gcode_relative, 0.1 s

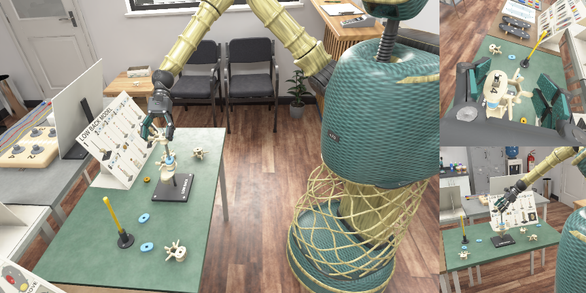R 815 -231 278, 39 69 -62, 87 -49 -1, 82. Base. Camera 885 669 860, -26 -76 -60, -92 38 -8

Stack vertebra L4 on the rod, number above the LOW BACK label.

G91 G1 X0.1 Y0.0 Z-18.5 A0.0 B0.0 C0.0 S69.0
